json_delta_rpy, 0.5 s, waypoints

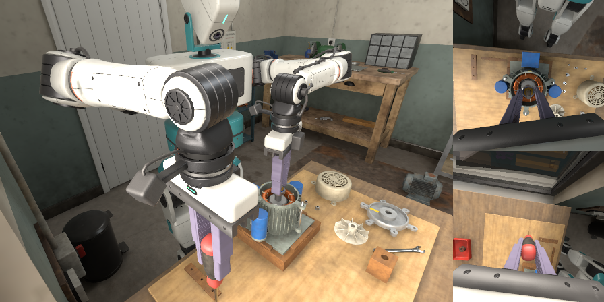R 581 -302 260, 0 0 -100, -98 -17 0, 28. L 436 -7 186, 0 0 -100, -40 92 0, 32. Base. Camera 806 -425 597, -72 49 -49, 57 82 -2

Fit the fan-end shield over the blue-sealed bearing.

{"right": {"position": {"x": -0.1, "y": 0.1, "z": 0.4}, "grip": 0.00}, "left": {"position": {"x": 5.3, "y": 9.1, "z": 46.6}, "grip": 0.48}}
